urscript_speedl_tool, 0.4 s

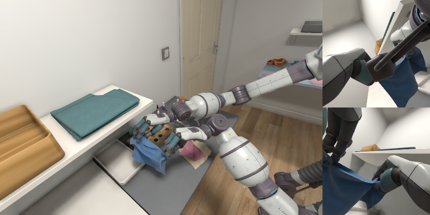R -147 517 505, -70 62 -36, -56 -78 -28, 0, tips 20 54 151, 32 68 154, 6 67 153. L -18 514 406, -68 62 -39, 54 79 30, 0, tips 24 -54 151, 29 -71 155, 6 -59 151. Base. Camera 755, -5 57 82, 100 9 0

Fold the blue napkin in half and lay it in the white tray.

speedl(in_tool([0.010, -0.089, -0.038, 0.11, -0.05, 0.05]), a=5) # right
rq_move(255) # right
set_thumb([0.000, 0.000, 0.000]) # right
set_index([0.000, 0.000, 0.000]) # right
set_middle([0.000, 0.000, 0.000]) # right
speedl(in_tool([-0.007, 0.056, -0.051, -0.12, 0.07, 0.06]), a=5) # left
rq_move(255) # left
set_thumb([0.000, -0.003, -0.001]) # left
set_index([-0.001, 0.003, -0.002]) # left
set_middle([0.000, 0.000, 0.000]) # left
set_base([0.000, 0.000, 0.000])
